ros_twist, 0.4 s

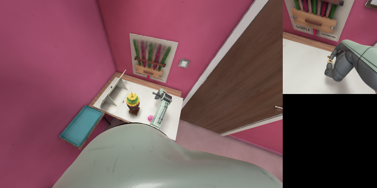R 597 -305 148, 27 28 -92, 74 -67 1, 6, tips 22 38 128, 24 71 131, 8 54 76, -14 51 68. Base. Head -14 55. Camera 100 -17 972, 56 -14 -82, -24 -97 0

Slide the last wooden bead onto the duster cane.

twist: {linear: {x: -0.033, y: 0.154, z: 0.170}, angular: {x: 0.00, y: 0.00, z: 0.09}}
gripper: {position: 0.000}
thumb: {thumb_x: 0.000, thumb_y: 0.000, thumb_z: 0.000}
index: {index_x: 0.000, index_y: 0.000, index_z: 0.000}
middle: {middle_x: 0.000, middle_y: 0.000, middle_z: 0.000}
ring: {ring_x: 0.000, ring_y: 0.000, ring_z: 0.000}
cmd_vel: {linear: {x: 0.000, y: 0.000}, angular: {z: 0.000}}
head: {pan: 0.00, tilt: 0.00}
